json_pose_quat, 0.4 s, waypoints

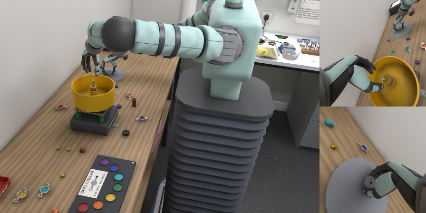R 572 -333 18, -1 0 -100, 98 18 0, 29, tips 13 18 104, 20 60 105, 6 60 105. L 498 94 253, -10 6 -99, -84 53 12, 37, tips 13 -14 105, 20 -64 105, 5 -63 105. Base. Camera 99 1081 822, 10 -82 -57, -98 -17 7
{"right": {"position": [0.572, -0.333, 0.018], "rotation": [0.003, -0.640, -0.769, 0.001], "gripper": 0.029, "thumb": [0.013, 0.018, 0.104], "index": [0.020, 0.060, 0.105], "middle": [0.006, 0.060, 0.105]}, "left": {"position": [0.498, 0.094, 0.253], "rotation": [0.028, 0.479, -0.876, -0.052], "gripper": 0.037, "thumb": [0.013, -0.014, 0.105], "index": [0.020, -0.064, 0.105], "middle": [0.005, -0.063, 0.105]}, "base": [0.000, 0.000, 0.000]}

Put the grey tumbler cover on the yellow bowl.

{"right": {"position": [0.572, -0.333, 0.025], "gripper": 0.014, "thumb": [0.015, 0.038, 0.099], "index": [0.018, 0.050, 0.103], "middle": [0.005, 0.051, 0.102]}, "left": {"position": [0.493, 0.101, 0.258], "rotation": [0.025, 0.480, -0.876, -0.047]}}
